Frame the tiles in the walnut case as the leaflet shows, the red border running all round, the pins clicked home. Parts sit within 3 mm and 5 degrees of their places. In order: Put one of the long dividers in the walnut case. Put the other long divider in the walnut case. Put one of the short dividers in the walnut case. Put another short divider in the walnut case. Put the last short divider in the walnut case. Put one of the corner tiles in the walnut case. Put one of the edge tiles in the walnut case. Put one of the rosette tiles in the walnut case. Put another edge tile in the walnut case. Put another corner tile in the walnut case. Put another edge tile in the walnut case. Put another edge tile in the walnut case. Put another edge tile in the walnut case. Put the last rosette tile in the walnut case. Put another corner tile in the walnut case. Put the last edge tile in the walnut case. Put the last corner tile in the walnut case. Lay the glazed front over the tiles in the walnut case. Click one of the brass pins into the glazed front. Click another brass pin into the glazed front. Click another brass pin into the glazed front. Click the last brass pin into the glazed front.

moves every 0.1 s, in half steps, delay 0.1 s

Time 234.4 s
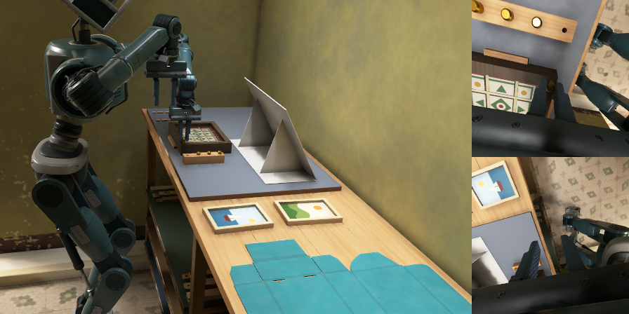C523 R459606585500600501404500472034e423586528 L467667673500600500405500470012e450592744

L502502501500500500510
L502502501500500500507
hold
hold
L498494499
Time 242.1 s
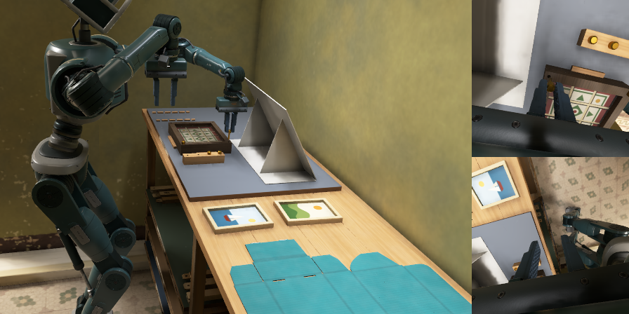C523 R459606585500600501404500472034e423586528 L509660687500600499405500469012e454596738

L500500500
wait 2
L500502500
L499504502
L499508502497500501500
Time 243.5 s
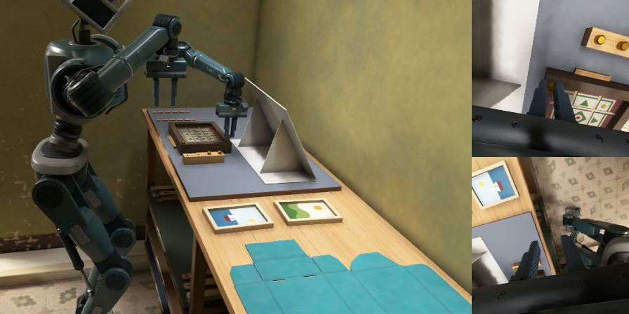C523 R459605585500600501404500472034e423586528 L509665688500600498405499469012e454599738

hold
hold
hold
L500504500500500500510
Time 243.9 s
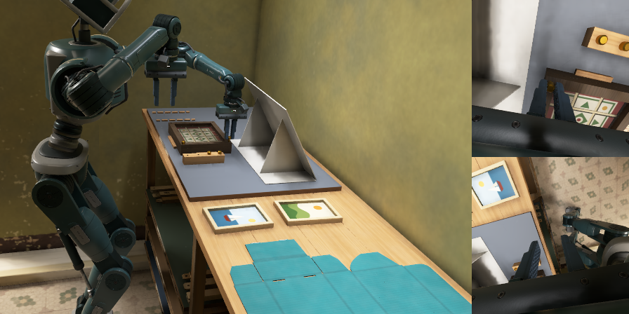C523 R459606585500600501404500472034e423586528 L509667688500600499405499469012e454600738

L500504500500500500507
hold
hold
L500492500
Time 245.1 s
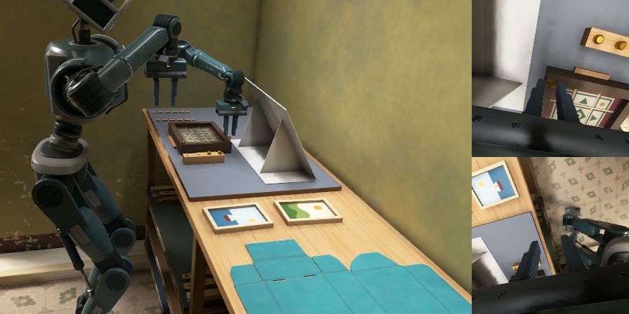C523 R459606585500600501404500472034e423586528 L509663688500600500405500469015e454598738

hold
hold
L500504500
L500510500
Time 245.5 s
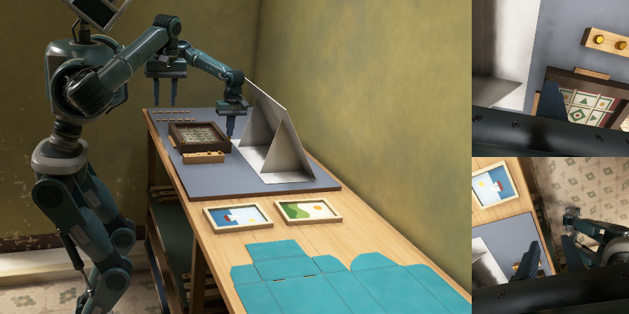C523 R459606585500600501404500472034e423586528 L509663688500600500405500469000e454598738

L500514500
L500516500
L499520502
L499524502
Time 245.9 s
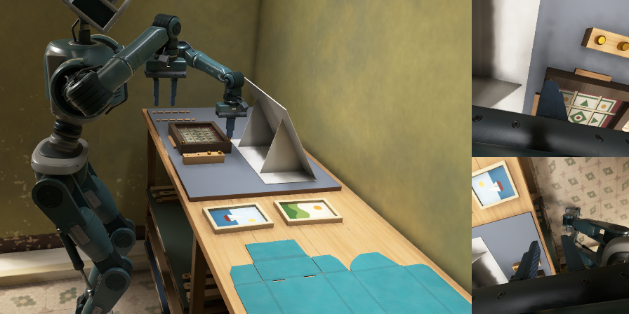C523 R459605585500600501404500472034e423586528 L509665688501600499405501469000e454599738

L499530502
L499530502
L499526502
hold
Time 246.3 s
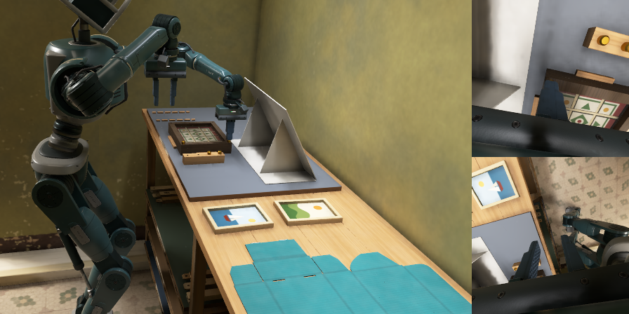C523 R458605584500600501404500472034e423586528 L509667688501600499405501469000e454600738

L499518502
L499504502
L499496502
L499494502
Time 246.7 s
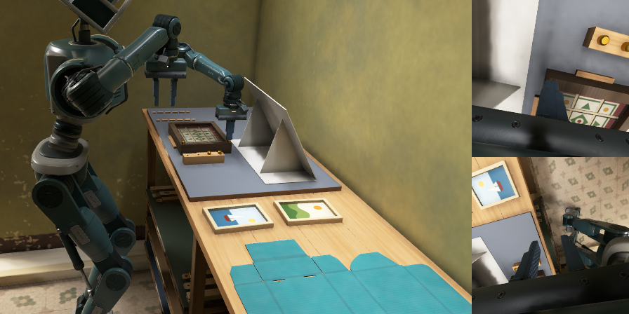C523 R459606585500600501404500472034e423586528 L509667688500600500405500469000e454600738

L500494500
hold
hold
hold
L497494490500500500525
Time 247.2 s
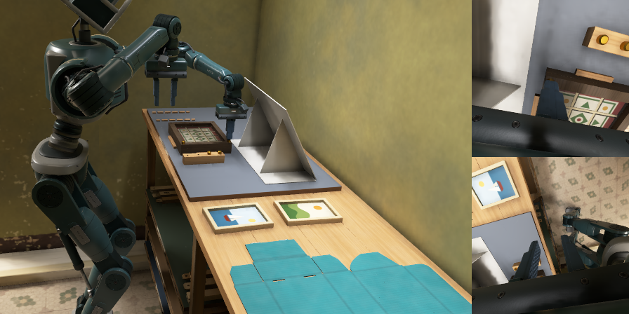C523 R459605585500600501404500472034e423586528 L509667688500600500405500469000e454599738

L493488475
L484490450e509488473
L476494426e510486461
L472498415
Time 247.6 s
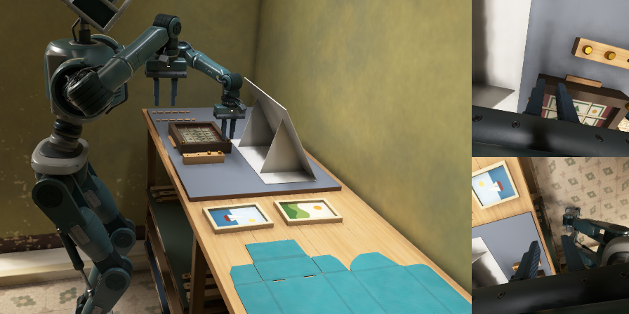C523 R459606585500600501404500472034e423586528 L506665678500600500405500469025e455597733

L473498418
L480498438
L489500463
L496502483
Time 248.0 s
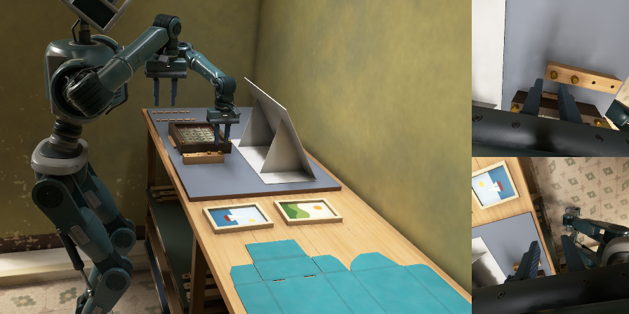C523 R459606584500600501404500472034e423586528 L501664665500600500405500469025e457597725

hold
L500500500
hold
L500502500
L500516500
L500530500
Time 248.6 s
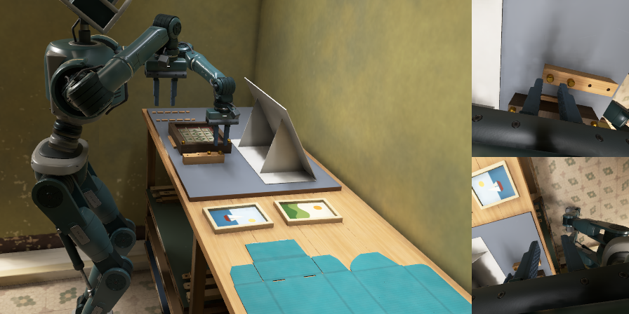C523 R459606585500600501404500472034e423586528 L501665663500600499405500469025e457597724

L500538500
L500536500
L500522500
hold
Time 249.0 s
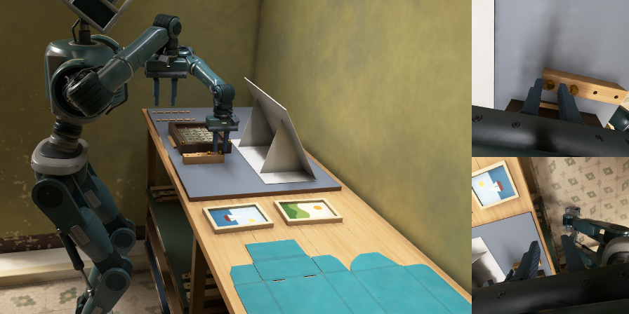C523 R459606585500600501404500472034e423586528 L501672663500600499405500469025e458601723

hold
L499500502500500500475
hold
hold
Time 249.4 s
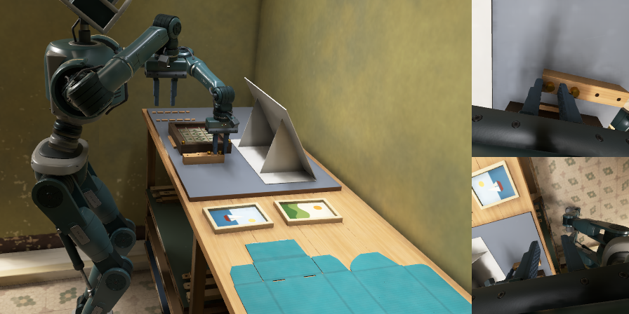C523 R459606585500600501404500472034e423586528 L501673663500600499405500469023e458602723

hold
hold
hold
L500498500
L500490500
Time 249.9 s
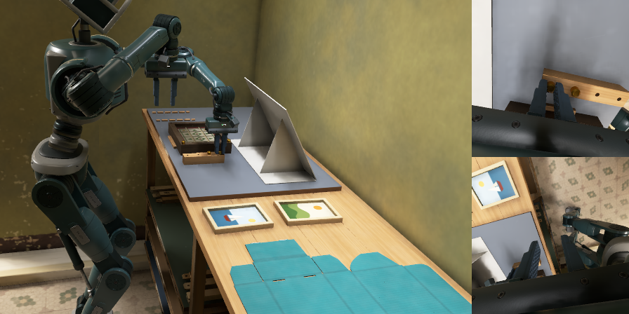C523 R459606585500600501404500472034e423586528 L501673664500600499405500469012e458601723

L500476500
L500454500
L500438506
L495446539
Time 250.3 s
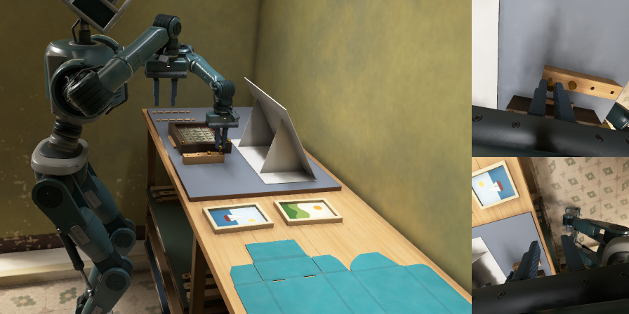C523 R459606585500600501404500472034e423586528 L501664664501600499405500469012e457597725

L491468576
L487488601
L485496606
L484500608
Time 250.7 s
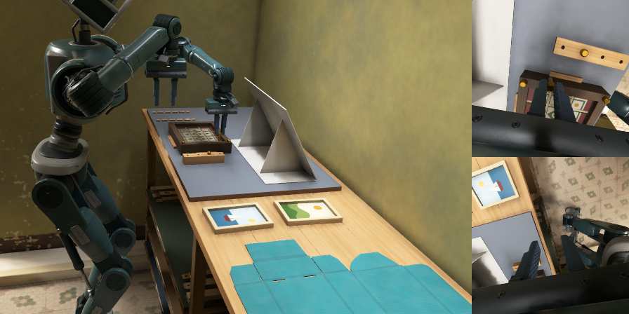C523 R459606585500600501404500472034e423586528 L498659684501600499405500469012e452594742

L486500609
L486502609e455494574
L484502608
L485500606
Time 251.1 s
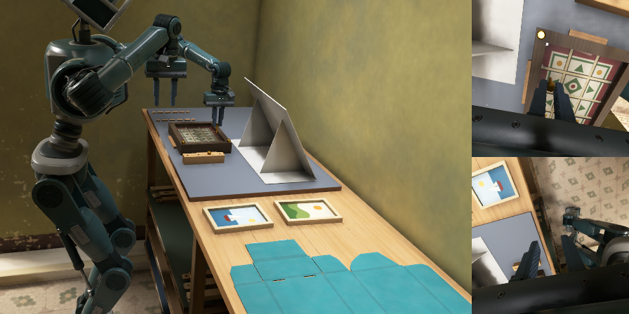C523 R459605585500600501404500472034e423586528 L495659707501600499405500469012e442593759

L486500609
L486500609
L485500606
L488502592
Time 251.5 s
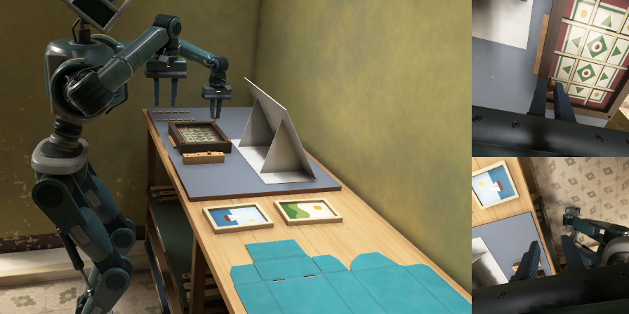C523 R459606585500600501404500472034e423586528 L492660730500600499405500469012e430595772

L491504576
L491506553
L496506531
L499506513
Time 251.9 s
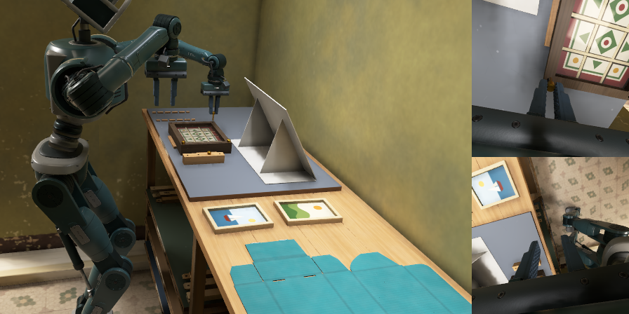C523 R459606585500600501404500472034e423586528 L491661743500600500405500469012e424596776

hold
L500500500
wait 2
L500500500501500498500e498490499
L499502502503500499500e498490499
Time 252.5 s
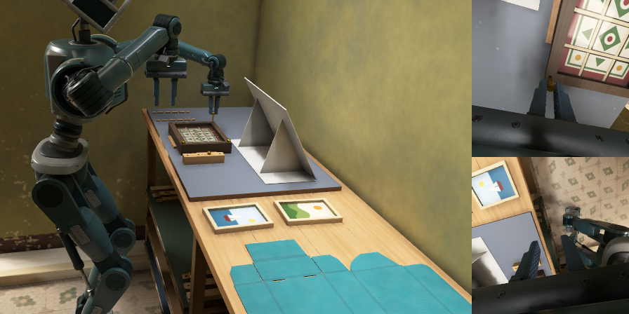C523 R459606585500600501404500472034e423586528 L491661743500600500405500469012e424597776

L499504502
L500508500
L500512500
L500514500
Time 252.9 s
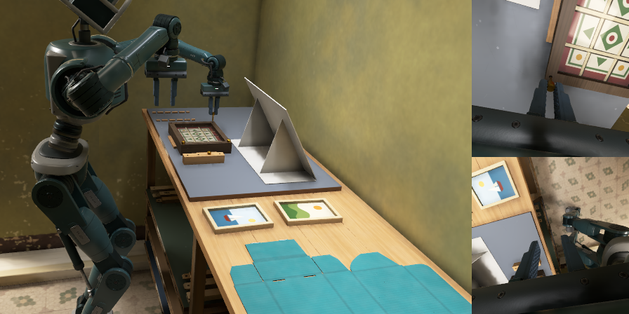C523 R459605585500600501404500472034e423586528 L491662743501600501405501469012e424596776

L498512499
L500512500
L500512500
L500512500
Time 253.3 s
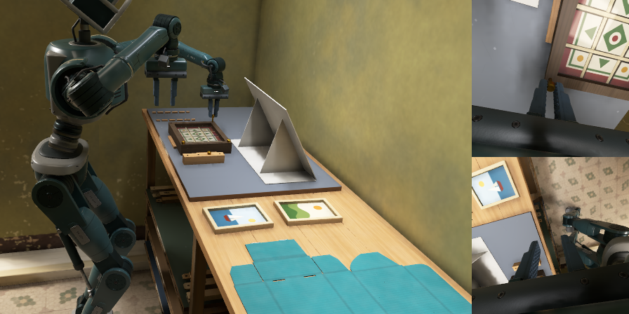C523 R459606585500600501404500472034e423586528 L490665744501600501405501469012e424597776

L500512500
L500512500
hold
hold
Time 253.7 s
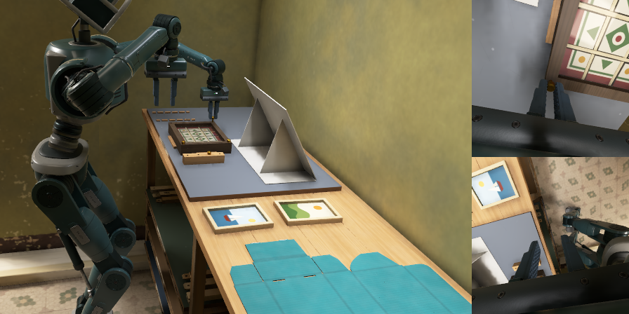C523 R459606585500600501404500472034e423586528 L490667744501600501405501469012e424598776

L500504500500500500510
L500504500500500500507
hold
L498490499
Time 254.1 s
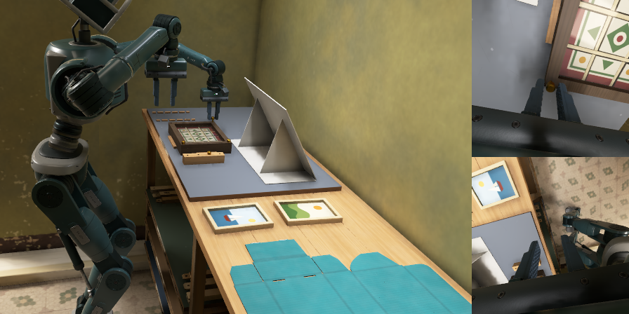C523 R459606585500600501404500472034e423586528 L491667744501600501405501469019e424598776

L498476499498500499500
L500476500
L500488500
hold
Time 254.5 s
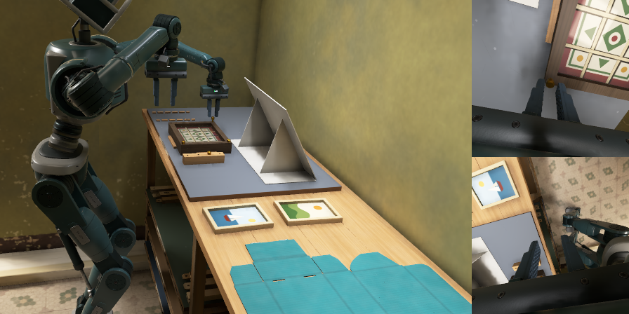C523 R459606585500600501404500472034e423586528 L490663743501600500405501469019e423597777

hold
L500500500500500500480
hold
hold
hold
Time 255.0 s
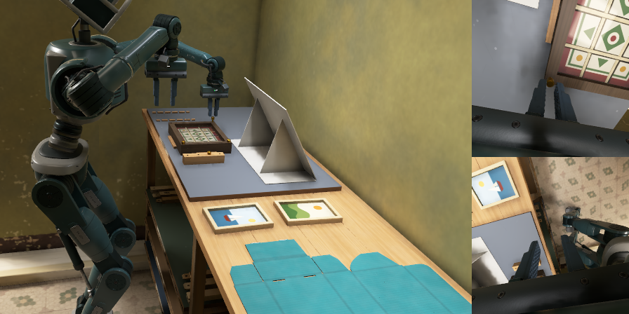C523 R459606585500600501404500472034e423586528 L490663743501600500405501469005e423597777

hold
hold
L500502500
L500508500
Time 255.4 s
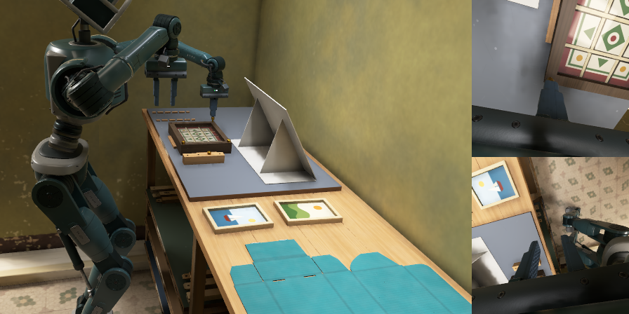C523 R459606585500600501404500472034e423586528 L490663743501600500405501469000e423597777

L500514500
L502516501
L500518500
L500524500499502502500
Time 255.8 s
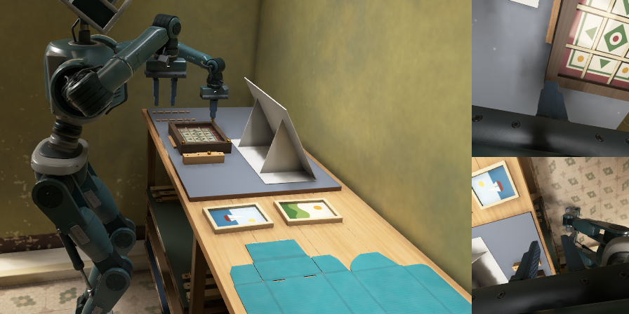C523 R459605584500600501404500472034e423586528 L490665743501600500405502469000e424597777

L500528500
L500530500
L500528500
hold
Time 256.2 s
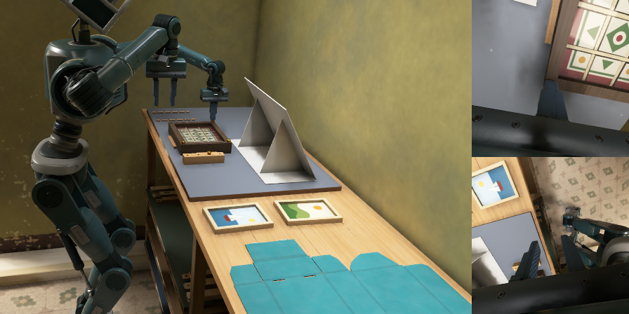C523 R458605584500600501404500472034e423586528 L490667743501600500405501470000e424598776

L500520500
L500508500
L500496500
L500494500
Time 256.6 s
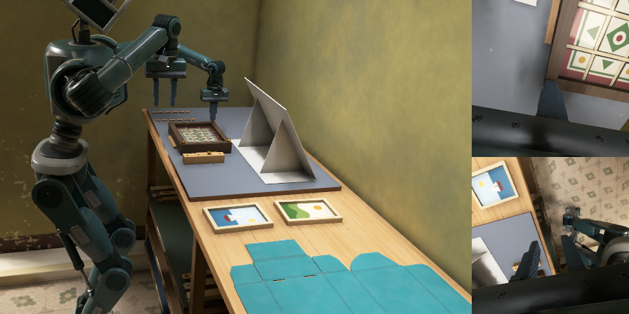C523 R459606585500600501404500472034e423586528 L490667743500600500405500470000e424598776

hold
hold
hold
L499494491500500500525
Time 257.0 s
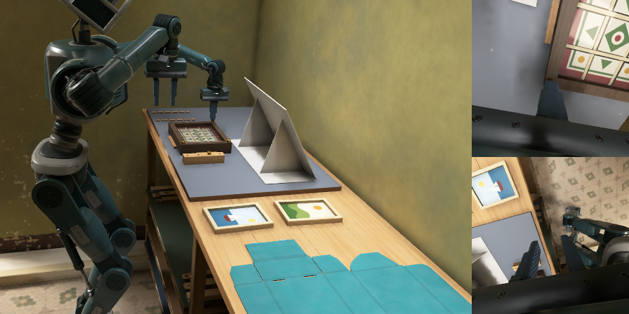C523 R459605585500600501404500472034e423586528 L490667743500600500405500470000e424598776

L501488477
L503488451
L502494427
L502498406
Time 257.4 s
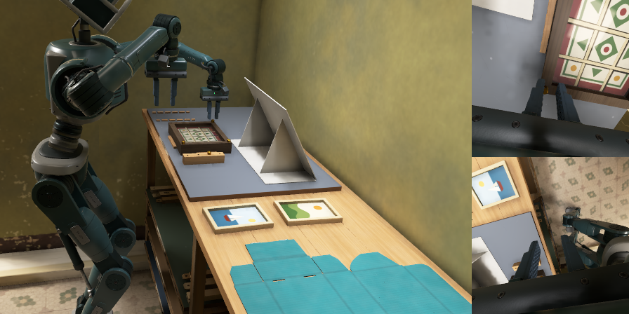C523 R459605585500600501404500472034e423586528 L491665734501600500405501470025e428597773

L502500395e550492458
L501500390e553488450
L501500390498498499500
L501500390
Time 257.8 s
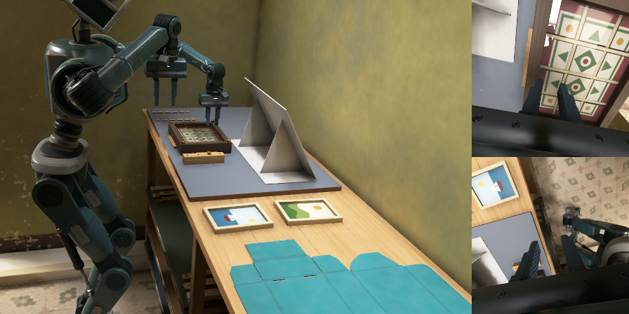C523 R459606585500600501404500472034e423586528 L491664710501600500405501469025e439595763

L501500390
L503500391
L503500391
L503500391
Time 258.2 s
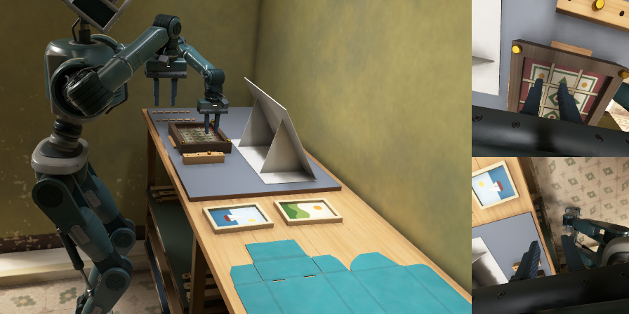C523 R459606585500600501404500472034e423586528 L491664689501600499405500469025e447596752

L503500393e537496414
L501500403
L502500416
L501500440
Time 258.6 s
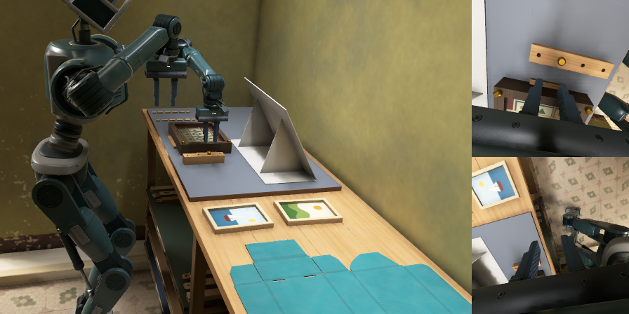C523 R459606584500600501404500472034e423586528 L491664667501600499405500469025e455595734

L500502463
L500500485
hold
hold
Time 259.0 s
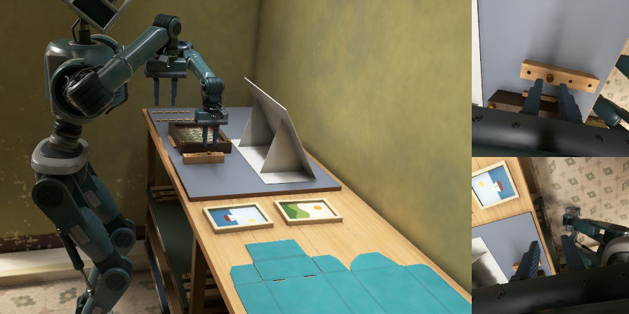C523 R459606585500600501404500472034e423586528 L491664660501600499405500469025e457596726

hold
L502516501
L502532501
L500540500
L500536500
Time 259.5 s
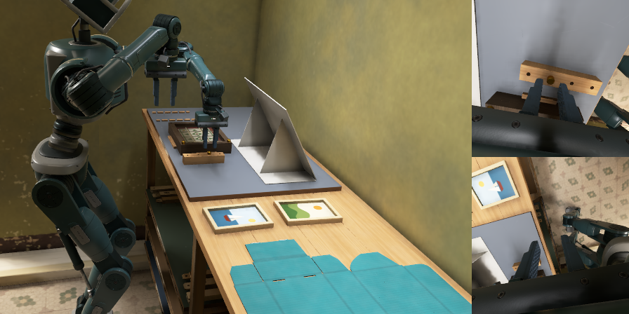C523 R459606585500600501404500472034e423586528 L492669660501600499405500469025e457599726

L500522500502500501500
hold
hold
hold
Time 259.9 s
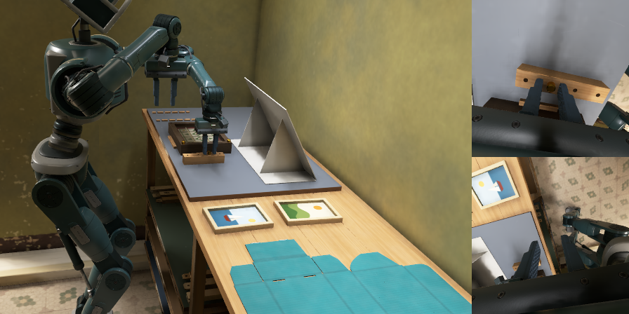C523 R459606585500600501404500472034e423586528 L492673660500600500405500469025e457601725

L500500500500500500475
hold
hold
hold
hold
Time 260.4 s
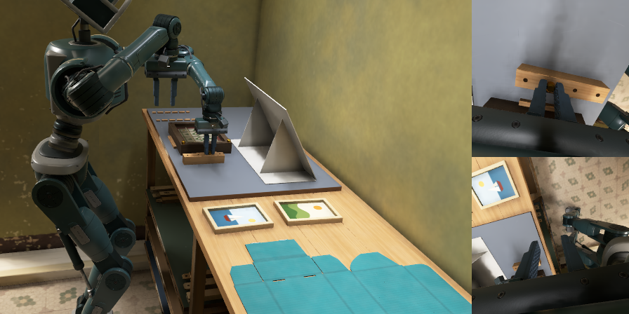C523 R459606585500600501404500472034e423586528 L492673660500600500405500469013e457601725

hold
L500494500
L500484500
L500464500
L500442500
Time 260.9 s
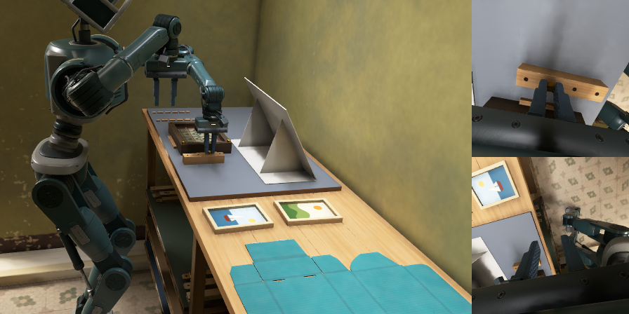C523 R459606585500600501404500472034e423586528 L492670660500600500405500469012e457599726

L485440520
L464458557
L449480583
L441492591
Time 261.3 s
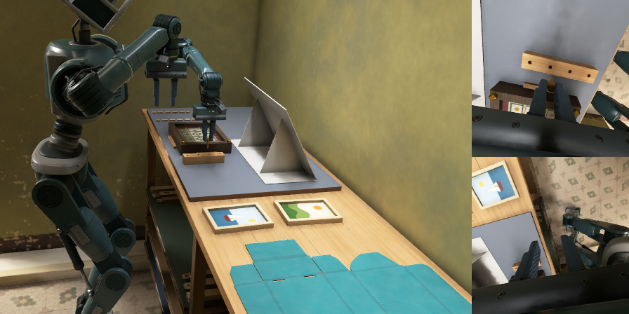C523 R459606584500600501404500472034e423586528 L487660668501600500405501469012e453593738

L441500592
L440502594e444488596
L440502594
L441500592
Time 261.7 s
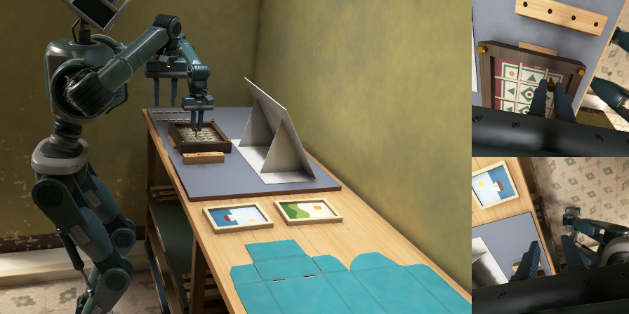C523 R459606585500600501404500472034e423586528 L474660688501600499405501469012e442591758

L440502594500500500500
L440502594
L441500592
L441500591
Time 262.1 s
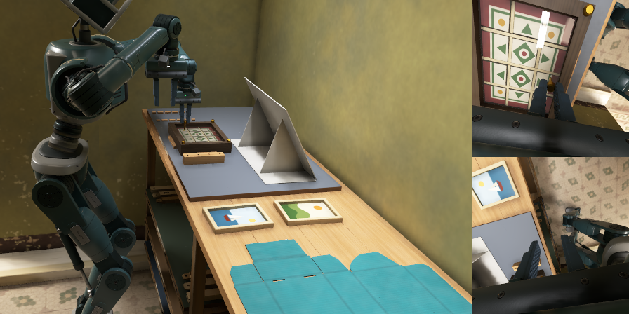C523 R459606585500600501404500472034e423586528 L461660708501600499405501469012e423593776

L446502586e401512552
L453504574
L467504555
L479508537
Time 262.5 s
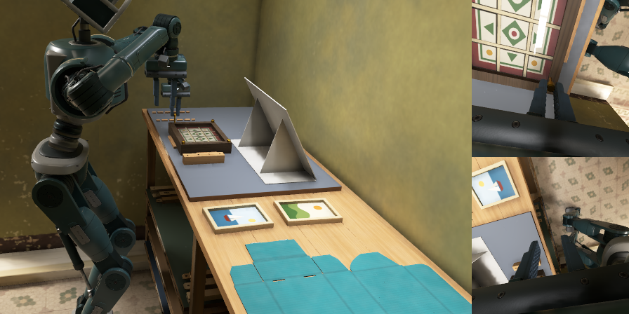C523 R459606585500600501404500472034e423586528 L450660726501600499405501469012e403596786

L488508519
hold
hold
hold
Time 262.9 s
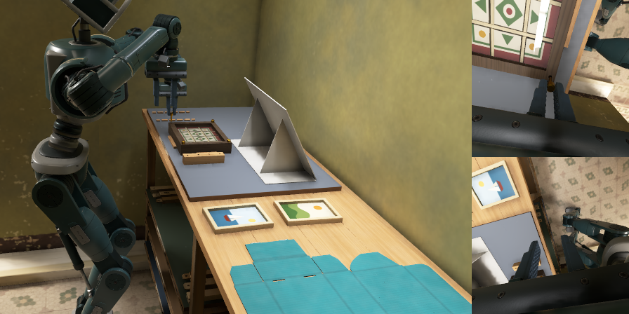C523 R459606585500600501404500472034e423586528 L448661729501600500405501469012e400598787

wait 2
L502502501502500501500
L502506501
L500510500
L500510500
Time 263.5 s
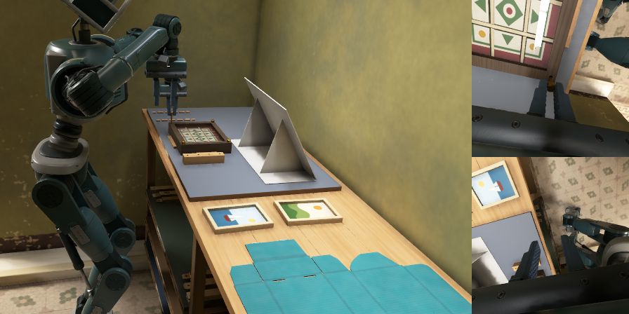C523 R459606585500600501404500472034e423586528 L448662729501600500405501469012e401598787

L500510500
L500512500
L499512502
L500512500
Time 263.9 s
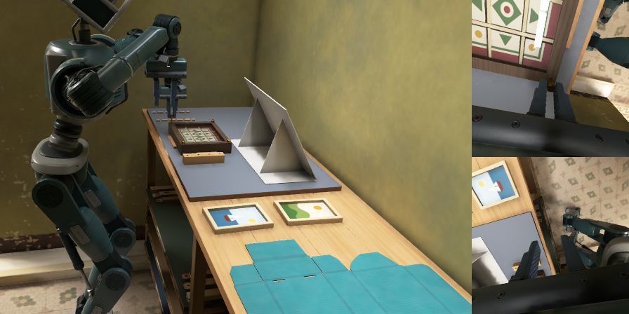C523 R459606585500600501404500472034e423586528 L448665729500600500405501469012e401598787

L500512500501500498500
L500512500
L500512500
hold
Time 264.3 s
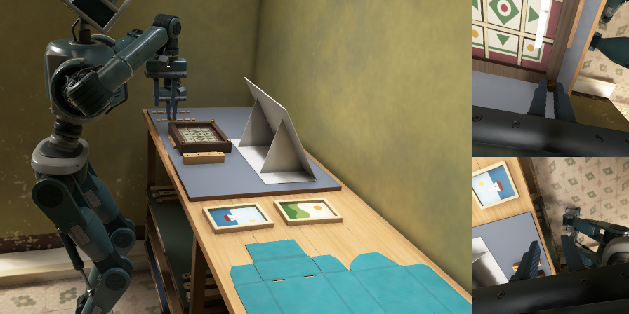C523 R459606585500600501404500472034e423586528 L448667729501600501405501469012e401599787

hold
hold
L500500500
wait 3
L500500500500500500510
L500500500500500500507
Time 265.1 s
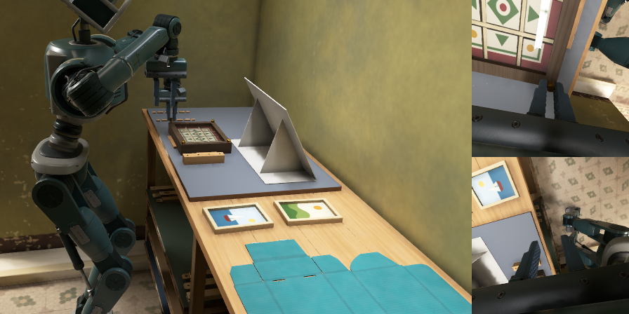C523 R459606585500600501404500472034e423586528 L448667729501600501405501469013e401599787

hold
hold
L500496500
L500482500497500501500
L500476500
